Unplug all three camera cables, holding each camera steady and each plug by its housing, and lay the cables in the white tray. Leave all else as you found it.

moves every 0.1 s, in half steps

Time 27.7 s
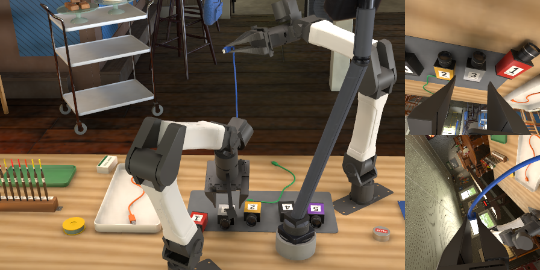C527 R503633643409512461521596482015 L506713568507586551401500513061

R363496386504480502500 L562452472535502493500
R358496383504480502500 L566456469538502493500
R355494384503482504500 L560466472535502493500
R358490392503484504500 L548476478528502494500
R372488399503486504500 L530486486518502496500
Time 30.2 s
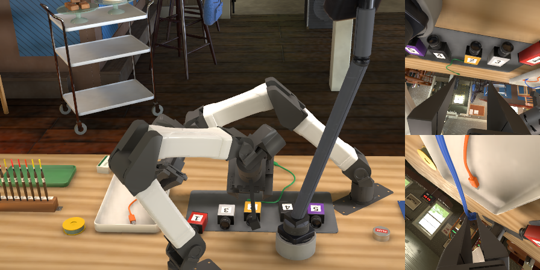C527 R445715573458555428570570512015 L521704562512567573401502515061

R486588502506490476500
R491558504506492480500
R495536509503494486500
R500520509502496492500
hold
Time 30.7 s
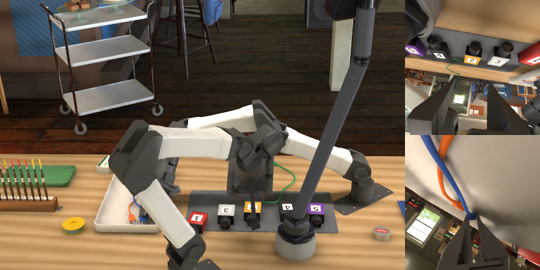C527 R442727573469561427578560518015 L521704562512567573401502515061

hold
hold
hold
hold
hold
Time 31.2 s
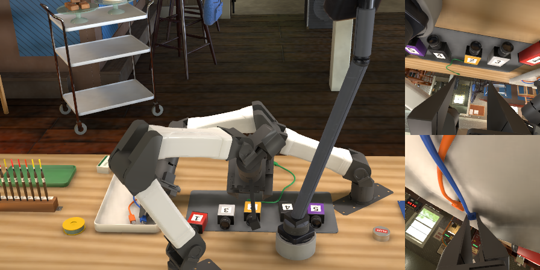C527 R443727573470562427578560519015 L521704562512567573401502515061

hold
hold
hold
hold
hold
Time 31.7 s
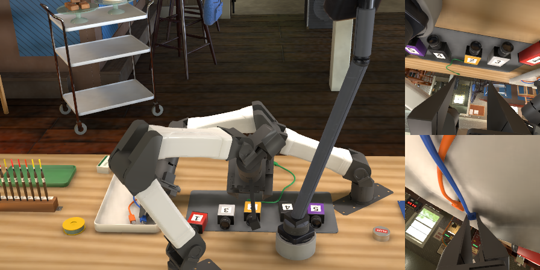C527 R443727573470562427578560519015 L521704562512567573401502515061

hold
R495504504501500498517
R493498505
R503488515
R518476523500502496500
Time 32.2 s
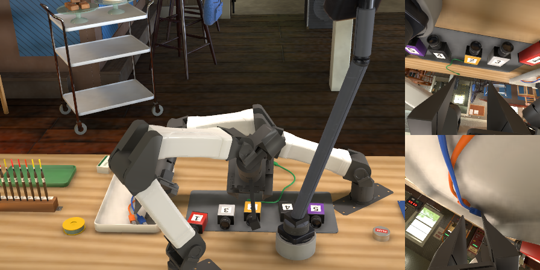C527 R441724574469561427577561519032 L521704562512567573401502515061

R530450529
R547424531499502497500
R570422530497506494500
R596440528496510487500
R616472524494512477500
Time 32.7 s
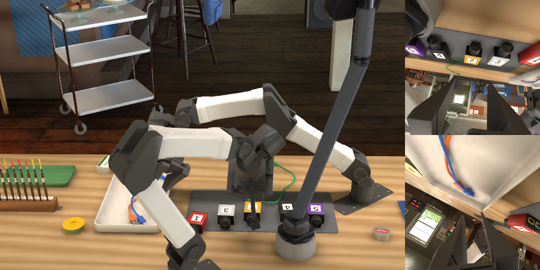C527 R453713580470562428581557515032 L521704562512567573401502515061

R625496520493514469503
R629510517493516465500
R634512516492516464500 L500502500
R632508515492516464500 L501512507497500501500
R631504517491518466500 L501524516490500502500
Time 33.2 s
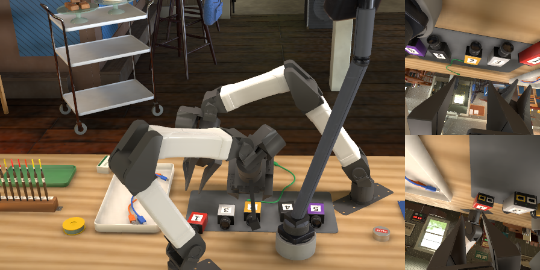C527 R480714584478565428593536503035 L521704562512568573401502515061

R631504517491518466500 L504536522485500503500
R630508518491518466500 L502542526482500504500
R628520519491516466500 L506544528483500502500
R621532518490516468500 L508542529483500502500
R601532514492514473500 L508538529484500501500
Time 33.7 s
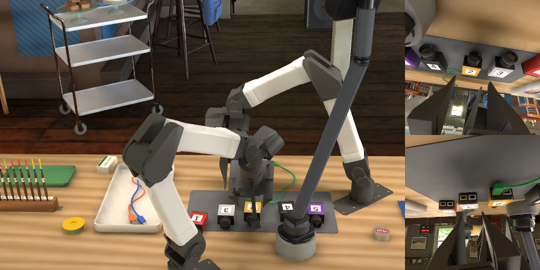C527 R507717588485565426599511490035 L522713567511576564401501515061

R579524509495510479500 L507534526486500502500
R547510504 L504522518490500502500
R524504501498504495500
hold
hold
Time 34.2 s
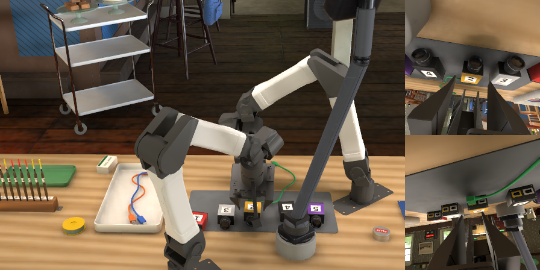C527 R517721589488565425599502485035 L522718570510581559401501515061

R501512498 L503510508498500499500
R500524496498502499497 L502522513496500500500
R499532493 L501534516493500501500
R498536490 L502540514491502500503
R498532486 L498542512491502500500
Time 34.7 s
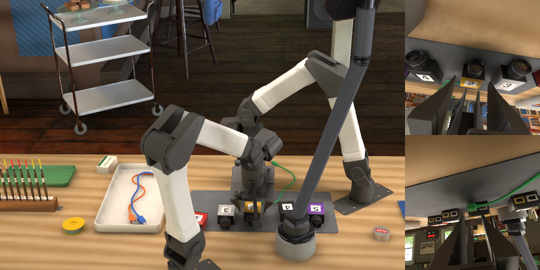C527 R517724588487564425599502484032 L523721572510582557401501515061

R500524482 L499538511493500501500
R500514487 L496526507495500502500
L498514504
hold
hold
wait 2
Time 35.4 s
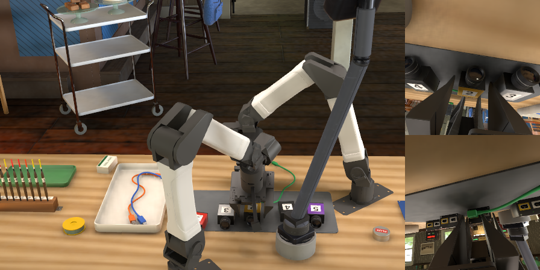C527 R517728586487565425599502484032 L523727574510584553401502515064

R503504495498500499468 L498504499500500500465
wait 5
R499506506503500499500 L486518484492500507500
R495508522511502501500 L461544455477502518500
R493512539520504501500 L435568426462502530500
R493518557527506500500 L411588395447504540500
R493520573533508501500 L388600369438504549500
R491524590540510501500 L366608347427504559500
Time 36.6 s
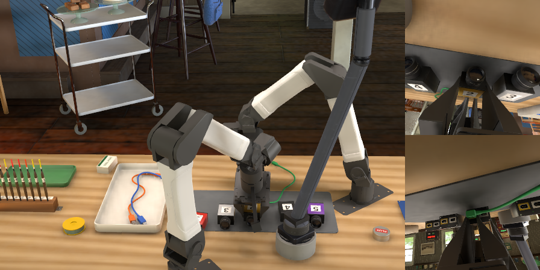C527 R517728587486565426599501483015 L523728572511586551401503516043

R490526605546512502500 L348614328418504566500
R488528618551512502500 L336612317415502568500
R487528620552512500500 L330612315411502571500
R486528614 L330612315
hold
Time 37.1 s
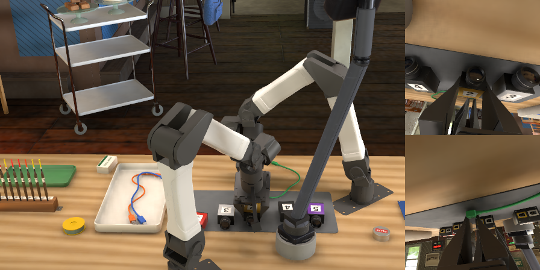C527 R517730598484575436598502478015 L523729571511587549402503517043

hold
hold
R495506540522500505500 L351590344426502563500
R497494544520502506500 L374570369439500552500
R501472550516508513500 L395554394450500544500
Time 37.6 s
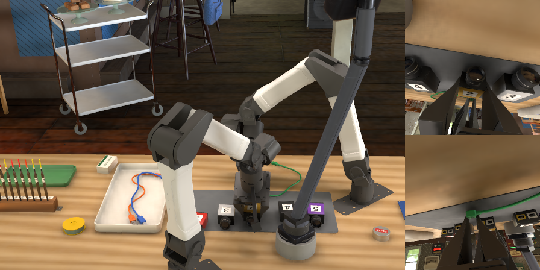C527 R517729601482578439597505478015 L523728572511586550401503516043

R505444550508516520500 L415540417462500534500
R513406557504520527500 L428536431468500531500
R520376562500524530500 L444526448476500524500
R527356568499526533500 L457520462482500518500
R531342575499530536500 L470514475489500512500
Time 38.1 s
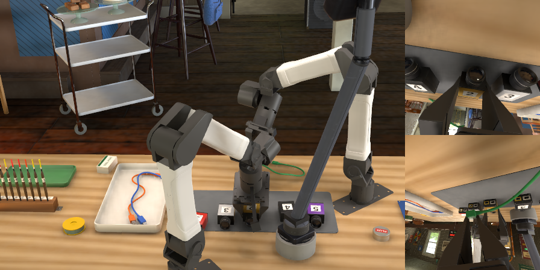C527 R520706615457572446589524462015 L522727573510585552401502515043

R536334586503532542500 L480510483491500509500
R541330594506534544500 L486506488495500506500
R542332601510534546500 L493504492497500505500
R539332606514532546500 L495502497498500504500
R537330603516530547500 L496500500499498502500
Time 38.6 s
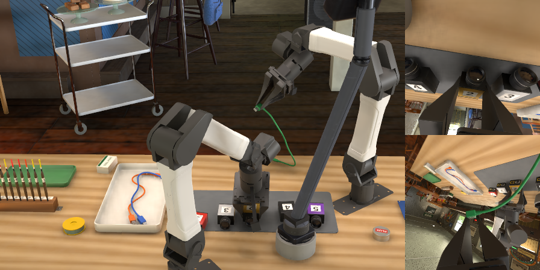C527 R528672637425556465565552445015 L522727573510585552401502515043

R535328593517528545500 L499498502502500501520
R528338571517524541500
R518356548515520537500
R496382521513512532500 L503496504
R472404501512504529500 L505488503
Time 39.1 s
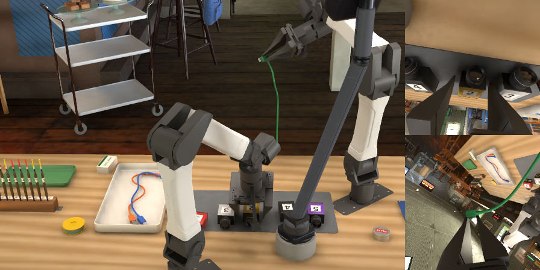C527 R531641649408536483539573444015 L522726574509585553401501515063

R449426485511498526500 L503474499
R428444469513492527500 L502462492
R410466460511488526500 L499450488501500498500
R396482462509486525500 L500442487
R376490465507486526500 L498438483505498498500
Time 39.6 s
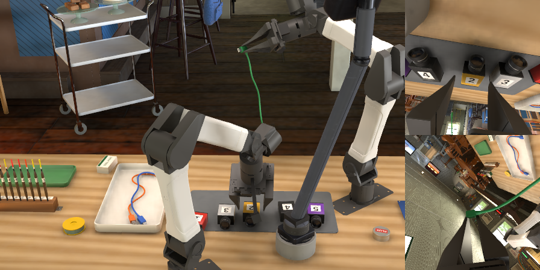C527 R514633644404520480528583452015 L522718572510584553401502515063

R360492465508486529500 L496436478510498498497
R345490464507486531500 L493436465522500496497
R334490463505486530500 L494438456535500493500
R330496459502488530500 L494446456538500493500
R330500454500490530500 L494462461532498494500
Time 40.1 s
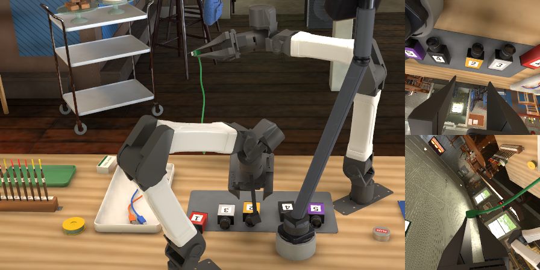C527 R480632637404500471513589457015 L522705564512572568401503515060

R329498452499492529500 L493478474522498496500
R334492450499492529500
R344486453498494526500
R355486454496496525500
R371494458496496521500
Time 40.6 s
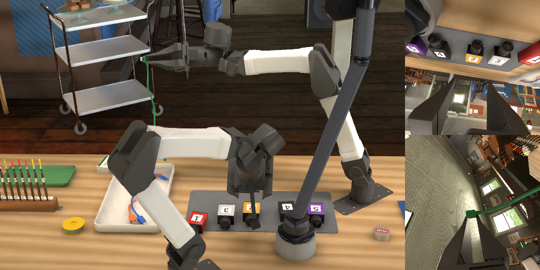C527 R448631629407483468499590456015 L521703562513567573401503515060

R387504461495496518500
R408516468494496512500
R425524475
R443542479497496501500
R458560481501496494500
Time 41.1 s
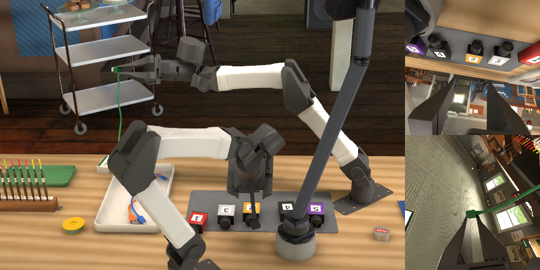C527 R429635623409476466494588453015 L521703562513567573401503515060

R470590471504492484500
R478614455508490477500
R477642432511486470500
R475664415514484464500
R483674408516480461500
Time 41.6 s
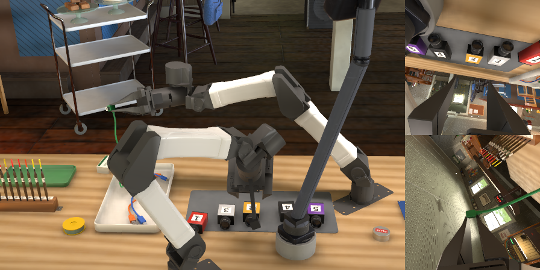C527 R423660612409493459513590458015 L521703562513567573401503515060

R496678408519480460500
R504678410520478461500
R505676408521476459500
R506670402521476459500
R511664397519478458500
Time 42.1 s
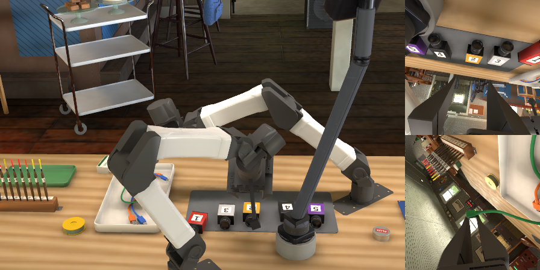C527 R423699590422529445547585478015 L521703562513567573401503515060

R514652399519480456500
R518638410513484453500
R521612434511488454500
R525586457506494458500
R527560474504496466500
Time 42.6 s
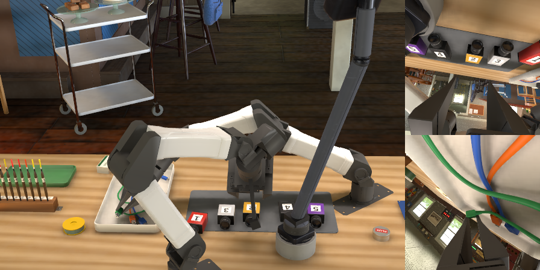C527 R426722575440555441573568489015 L521703562513567573401503515060

R527544487501498471500
R524540492
hold
R516540495501500485500
hold
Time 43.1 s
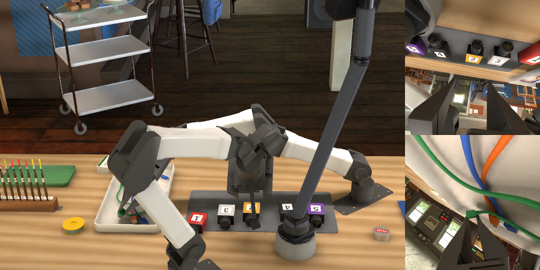C527 R428723574444558442577564490015 L521703562513567573401503515060

hold
hold
hold
hold
hold
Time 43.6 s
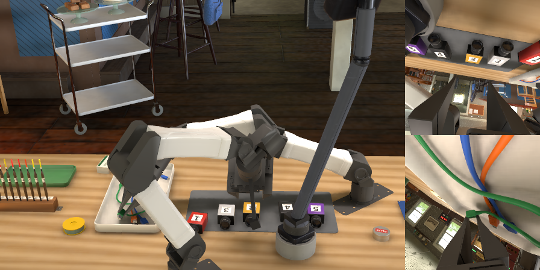C527 R428723574444559442577563490015 L521703562513567573401503515060

hold
R517538493
R515546492
R514556494499500488517
R510550494
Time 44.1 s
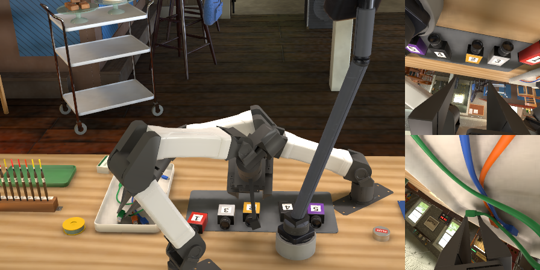C527 R428725574444559441577563490030 L521703562513567573401503515060

R510540494
R516514499
R531490505501500489503
R551456511
R571424519500498491509
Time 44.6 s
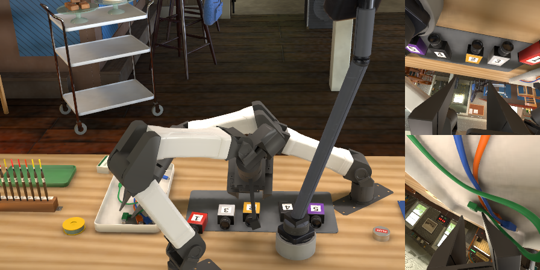C527 R431723575446561442579561490035 L521703562513567573401503515060

R584398530
R591390538500500500511
R601400544
R607418542500500500505
R598442533
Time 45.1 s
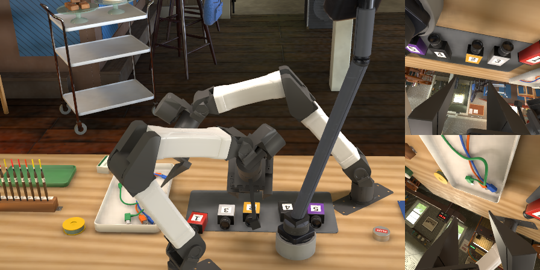C527 R452701584447561442579560490060 L521703562513567573401503515060

R582460525
R553478514
hold
hold
hold
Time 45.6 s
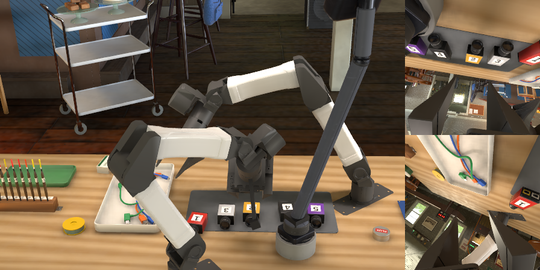C527 R460698586447562442580559490060 L521703562513567573401503515060

hold
hold
hold
hold
hold
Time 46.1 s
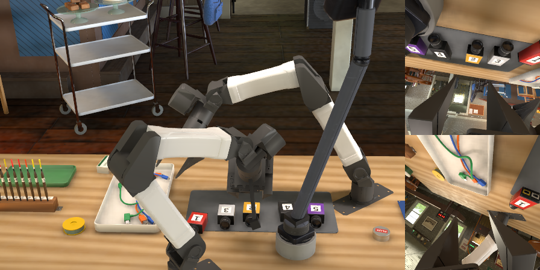C527 R460698586447562442580559490060 L521703562513567573401503515060

hold
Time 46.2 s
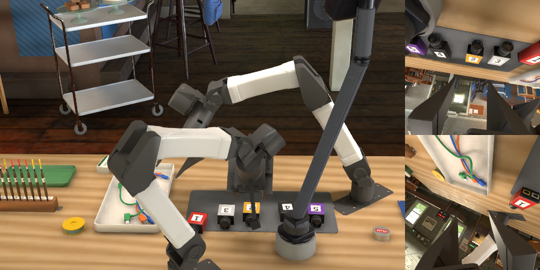C527 R460698586447562442580559490060 L521703562513567573401503515060

hold
hold
hold
hold
hold
hold
hold
hold
hold
hold
hold
hold
hold
hold
hold
hold
hold
hold
hold
hold
hold
hold
hold
hold
hold
hold
hold
hold
hold
hold
R506494501499500502500
done
